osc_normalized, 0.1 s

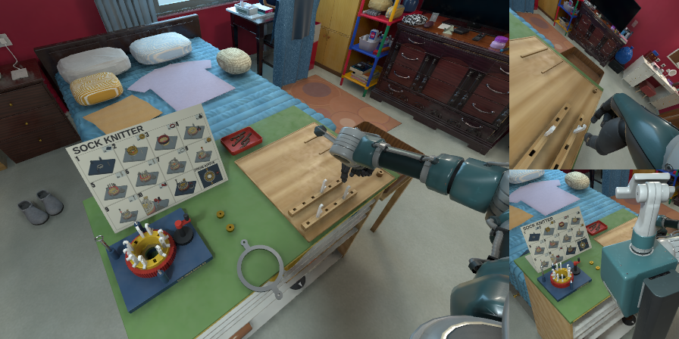R 519 -489 148, 0 1 -100, 31 -95 -1, 11, tips 15 29 124, 15 65 126, 6 43 74, -10 40 66, -21 39 60. Base. Head -20 47. Camera 128 -33 746, 64 -23 -73, -34 -94 0

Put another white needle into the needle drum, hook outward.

[0.002, -0.017, -0.065, 0.000, 0.000, 0.000, 0.78, 0.000, 0.000, 0.000, 0.000, 0.000, 0.000, 0.000, 0.000, 0.000, 0.000, 0.000, 0.000, 0.000, 0.000, 0.000, 0.000, 0.000, 0.000, 0.000, 0.000]
